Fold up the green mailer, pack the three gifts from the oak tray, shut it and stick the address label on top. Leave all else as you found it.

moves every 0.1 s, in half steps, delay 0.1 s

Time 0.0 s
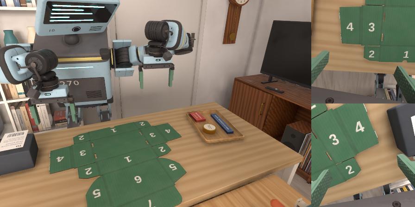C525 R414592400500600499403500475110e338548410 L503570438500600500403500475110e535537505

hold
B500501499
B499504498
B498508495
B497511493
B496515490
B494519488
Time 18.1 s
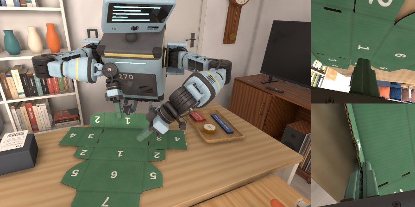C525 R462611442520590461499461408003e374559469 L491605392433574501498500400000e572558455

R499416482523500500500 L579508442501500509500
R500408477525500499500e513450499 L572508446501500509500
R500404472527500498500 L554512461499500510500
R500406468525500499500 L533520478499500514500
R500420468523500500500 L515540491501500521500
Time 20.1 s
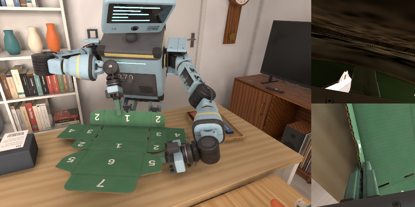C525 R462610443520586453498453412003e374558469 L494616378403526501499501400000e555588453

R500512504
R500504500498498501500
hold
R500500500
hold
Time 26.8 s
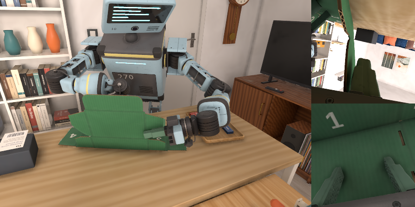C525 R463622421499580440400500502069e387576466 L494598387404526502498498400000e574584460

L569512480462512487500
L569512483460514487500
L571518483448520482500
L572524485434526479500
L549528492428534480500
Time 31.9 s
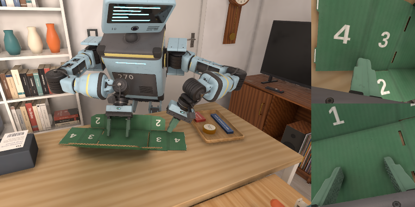C525 R463622421499580440400500502069e387576466 L519618431462593501407462502000e598573478

L467502582500502481500e493492488
L442502544501500490500
L451502492
L472502449501500502500
L473494427501500518500
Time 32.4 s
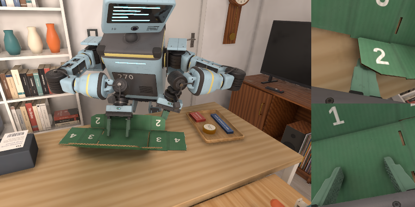C525 R463622421499580440400500502069e387576466 L510619443474597501403474503000e595572475

L462488425501500534500
L451492452500500539500
L444496484501500537500
L441500507500500532500
L441504514501500525500
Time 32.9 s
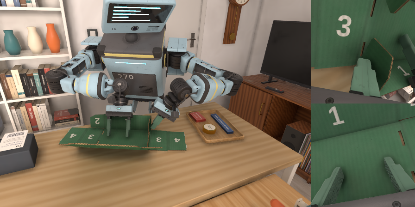C525 R463622421499580440400500502069e387576466 L498617431447585502415447502000e592577472

L441506514501500513500e482512485
L451506511
L500502500500500496500
L551500488499500487500
L580494474498500478500
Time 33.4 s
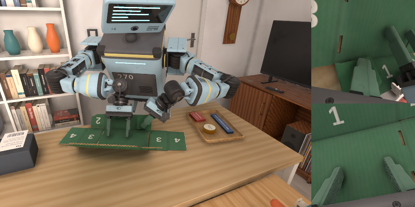C525 R463622421499580440400500502069e387576465 L491617433442581502419442503000e589580470

L588492464499500470500
L596496455499504466500
L604502448498506462500
L608504450497508460500e501470495
L611508460497510460500e504472500
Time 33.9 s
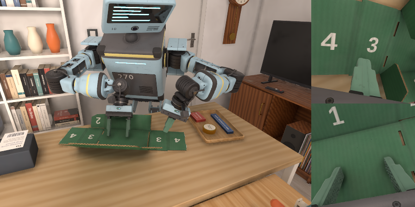C525 R463622421499580440400500502069e387576466 L517616423469595502405469506000e592573472

L615514471496510458500e508480505
L611520479496508458500
L567528488498504473500
L519532496499502491500
L499530498
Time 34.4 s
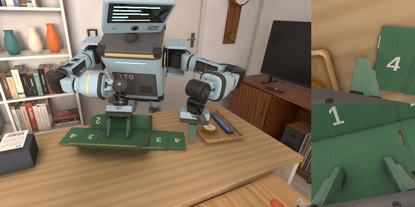C525 R463622421499580440400500502069e387576466 L541621417499600500401499513000e594569473

L497522499
L499514498
L499512498
hold
hold
L492508498
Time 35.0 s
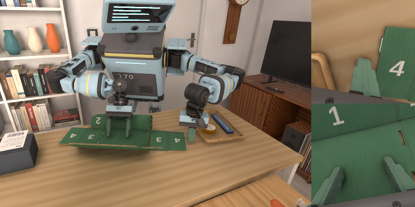C525 R463622421499580440400500502069e387576466 L541624417500600500401500513000e594571473

L485504497
L478502499
L479502501
L488502500
hold
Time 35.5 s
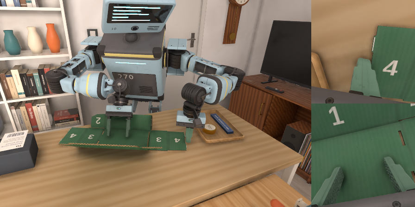C525 R463622421499580440400500502069e387576466 L538624417500600500401500513000e593571471

L496502498
hold
hold
L496496498
L495488499497500502500
L492482498481500504500
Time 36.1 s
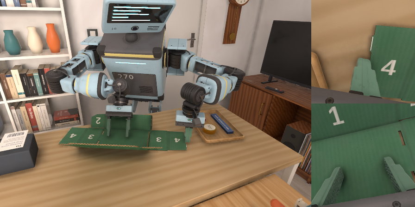C525 R463622421499580440400500502069e387576466 L538623417500600500401500513000e592571471

L492478498463500508500
L490476499452494517500
L486476499452486528500
L482476501468484549500
L480476502485486569500
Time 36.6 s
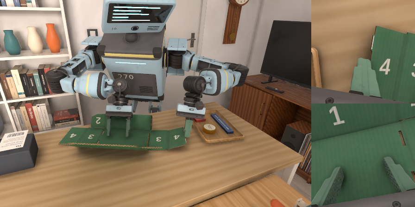C525 R463622421499580440400500502069e387576466 L536617417486592464401488507000e602570483

L482482501500492574500
L484488500508502569500
L482490497514508564500e508514525
L473488490524520553500e488540484
L463486489534532545500
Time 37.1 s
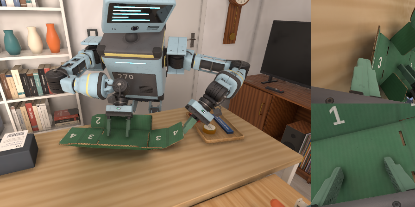C525 R463622421499580440400500502069e387576466 L531613417435569469427432502000e610569499

L457490490529532537500
L456504496519524524500
L459494501510514508500
L459468501504506495500
L461448500497498488500
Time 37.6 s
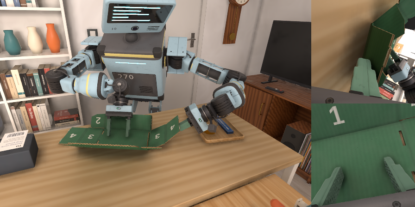C525 R463622421499580440400500502069e387576466 L521610417417555497445417502000e602580487

L452444501494490485500
L443450501494490485500
L434460499496496486500
L423476499499498487500e465486449
L414492500500500484500e453490440
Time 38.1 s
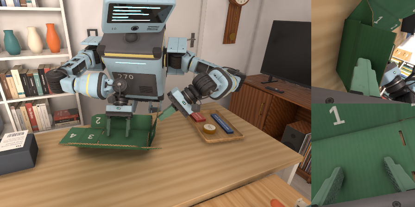C525 R463622421499580440400500502069e387576466 L505596417426566490433425502000e598576479

L454486501501502483500
L522462498501502483500
L570452496501502478500
L581460499503504470540
L555476498499514470500
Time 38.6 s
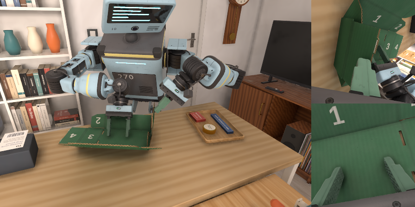C525 R463622421499580440400500502069e387576466 L506588417439579492420439502000e593569471

L513494499491528477500
L487504501487538482500
R500522500504498500461 L481504500485540483500
R500492504506500499500 L472504500483552480500e461486465
R501446509506502499500e497466495 L460506503478568474530e443480455
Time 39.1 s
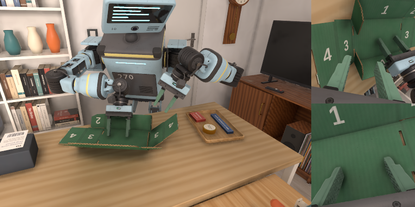C525 R463622421499580440400500502063e387576466 L507586418456590499415459534040e587565466

R492402521508502490500e480450498 L446510504475578473500e432484452
R479390547519500482460e453454507 L435516508475584478500e426490453
R464412565528498477500e434472518 L426526509475586482500e423498457
R453442574531496477500 L421540507479588484500e422506462
R431472576534494480500 L434552506480580486500e435514473
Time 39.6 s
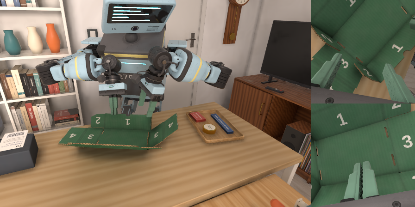C525 R458599433510588454401514503000e379566467 L490590420477597503461488591070e569562453

R403496576541492483500 L458562504484568489500e459518485
R399510569543490486500 L480578502489544493500
R413520554541490490500 L494598501495518496500
R441552535534492494500 L500598500
R466594520527494498500 L500586500
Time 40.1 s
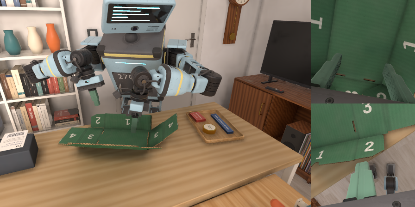C525 R435600450526596489403526503000e354571482 L482612420487599501503499600070e559569450

R484588512516496500500 L500562500
R494542506 L500536500
L500520500499500503500
L501524502
L501528502
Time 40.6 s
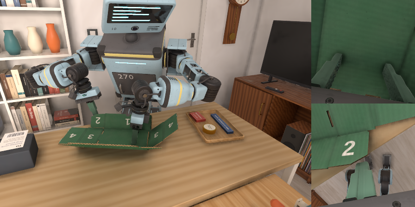C525 R432614452526596499404526503000e350579487 L482623420485599500503500600070e560576451

hold
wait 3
R500502493
hold
hold
hold
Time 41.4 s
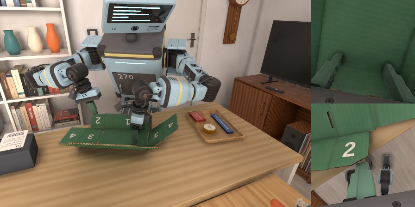C525 R432614452526597499404526503000e350579487 L482623420486599500503500600070e560577451

R502518492
R506532483
R505524462
R507508440501500497500e521496481 L501528502
R520504423501502483500
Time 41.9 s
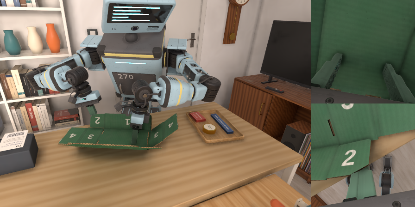C525 R432616447527596498404527503000e352581486 L482623420486599500503501600070e560577451

R535506426502500468500
R549498453501500462500
R557494483498500464500
R560500499498500469500
R561506506499500475500
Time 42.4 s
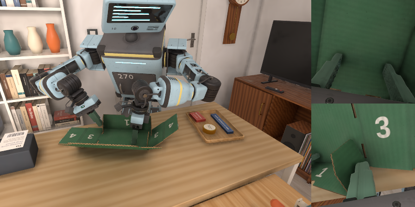C525 R444616435553585499415553503000e357586484 L482623420486599500503500600070e560576451

R561508508499502487500
R555508507
R534506503
hold
hold
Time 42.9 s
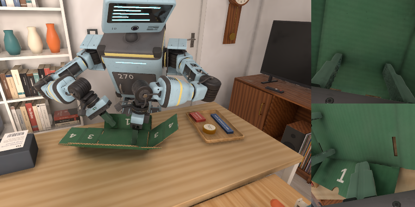C525 R456617437560580498420560503000e362591482 L482623420486599500503500600070e560576451

hold
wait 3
R497504499
hold
hold
hold
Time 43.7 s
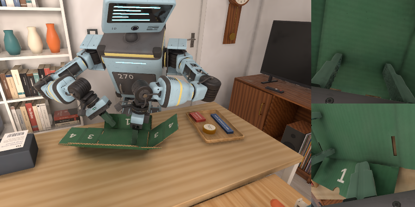C525 R456618437560580498420560503000e362591483 L482623420486599500503500600070e560576451

R468500493501500506500e483484503
R435496488501500513500e468472509
R416488480501500521500e471462506
R412488469502498527500
R410506446502498531500
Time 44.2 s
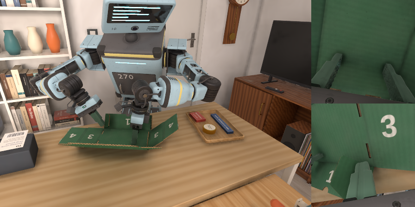C525 R442616434550586498414550503000e357586484 L482623420486599500503500600070e560577451

R411522420500500532500
R427518399496504528500
R443508380486506524500
R469504358470510516500e546476464
R497504349457512507500e551484465
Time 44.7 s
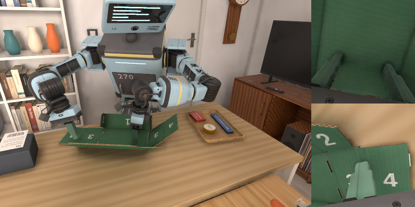C525 R422618408527596491404527504000e362578477 L482623420486599500503500600070e560577451

R536510384
R563516437497500499500
R555498495506498499500
R530472536507498496500
R527466549508496490500
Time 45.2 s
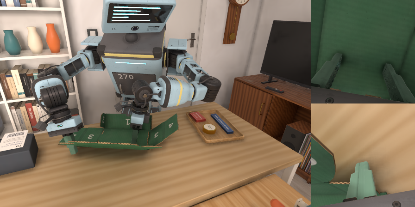C525 R430618391525594479404526504000e378575468 L482623420486599500503500600070e560577451

R532476546512496486500
R530500554512496481500
R524522565509496476500
R535524544504496472500e470538524
R556524516504498467500
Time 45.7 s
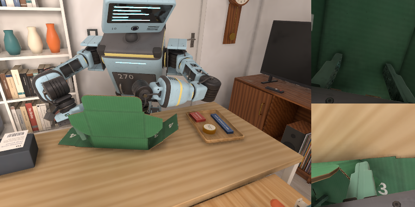C525 R436614405542590486410543504000e370579473 L482623420486599500503501600070e560577451

R570524496502498468500
R565514487499500475500
R567514488501500486500
R551510488
R503504498500500504500
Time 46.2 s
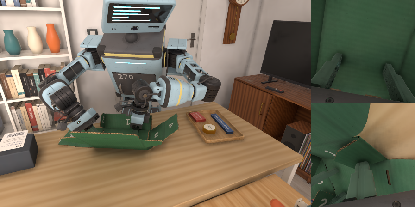C525 R452618405559579488420560503000e374587474 L482623420486599500503500600070e560577451

R450496506500500512500
R418486514501500521500
R416480519500496528500e453460511
R444478519495484526500
R476476514492470521500
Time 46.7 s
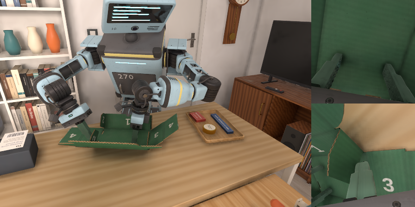C525 R437614408545588488411546501000e368582475 L482623420486599500503500600070e560577451

R490476511491464519500
R492474510488458519540
R494468506487444522540
R501458502487430526540
R510452497488422528540
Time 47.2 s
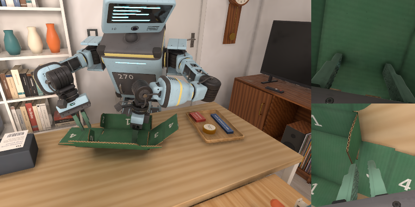C525 R435605412531595494413525457024e368573473 L482623420486599500503500600070e560577451

R514452492490418527540e556440469
R519468489494416525540e561448473
R520486483495416524540e564464478
R522508475501416521535e576476479
R521518469505422516500e577482485
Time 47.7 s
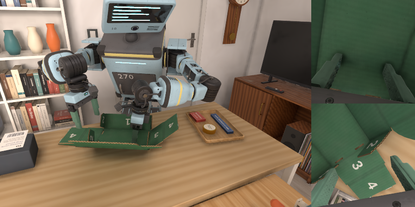C525 R439597409507600502467505406096e384560465 L482623420486599500503500600070e560577451

R513516478503452510500
hold
R498504497500498500500
hold
hold
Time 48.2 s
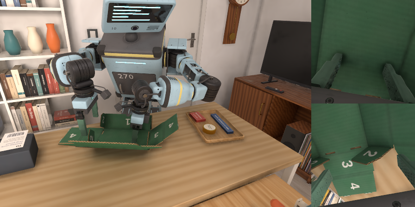C525 R441599406500600506496506400110e395558463 L482623420486599500503500600070e560576451

R501502497
hold
R499512498500502500500
R498530501500506500500
R498544501500506500500
R500548500500504500500
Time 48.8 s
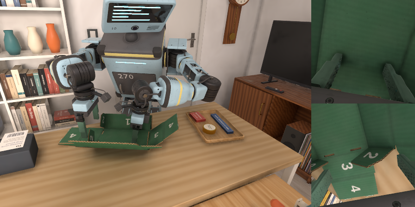C525 R441603406500600506493506400110e394560463 L482623420486599500503500600070e560576451

R502530511
R500498532503500501500
R501480548507500500500
R500482556513500499500e473484505
R501492557519500500500e477472504
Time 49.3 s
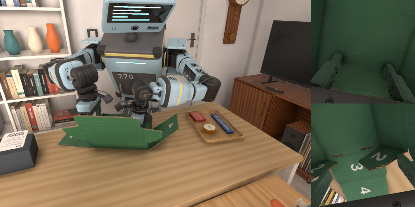C525 R442605415500600509492509401110e389563464 L482623420486599500503500600070e560576451

R500504556521500499500e480482505
R502514547504500500500e470494508
R501526534480500502500e454502516
R500526507475498501500e465504511
R498516469484498500500 L501528502502500499500
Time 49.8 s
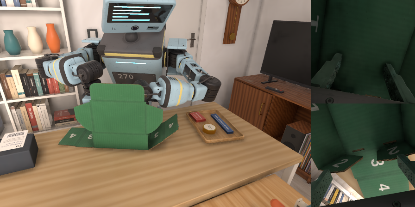C525 R442605427500600506492506400110e379559466 L482623420486599500503501600070e560576451

R497520451491500501478
R498526469496502500500
R498528489501504502461
R500528496503504501500
R500524496503504501478
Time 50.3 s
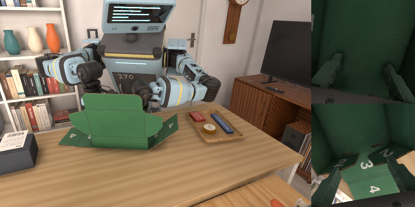C525 R442606421500600499490499400070e379558466 L482623420486599500503501600070e560577451

R500522496504504500500
R499518494
R499518494503502501500
R498518492503500501515
hold
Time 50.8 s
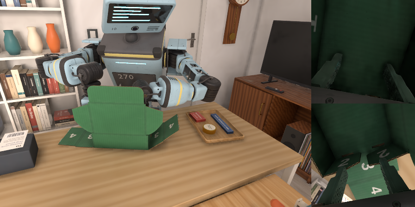C525 R442607422500600499489499401054e379559466 L482623420486599500503501600070e560577451

R498516492502498499500
R499522494
R499522494503500501500
hold
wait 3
R500522496 L498482501e498482497
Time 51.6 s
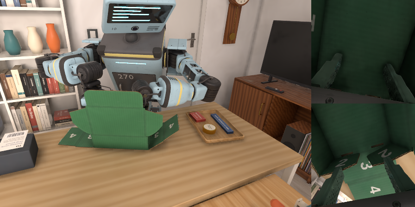C525 R442606421500600499490499401068e379559466 L482623420486599500503501600070e560577451

L498436501501500497460e495460491
L512400493494500490500e494442490
L533398490492496482460e500434493
L552416493495476491460
L565440504503454505461
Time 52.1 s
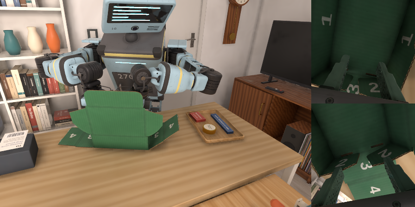C525 R442606421500600499490499401068e379559466 L485604420493600496502504600039e559565449

L577458513509434520500
L579470516513420530500
L574484515518416534500
L564492511524416532500e588508566
L555498502532416530500
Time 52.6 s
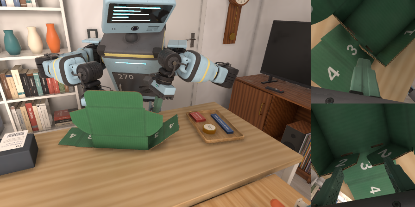C525 R442606421500600498490498401068e379559466 L505593423476597496443489581000e582565461

L550498494537416527500
L548502488540418528500
L550502482536422530500
L556506481527442530500
L563514477517466532500
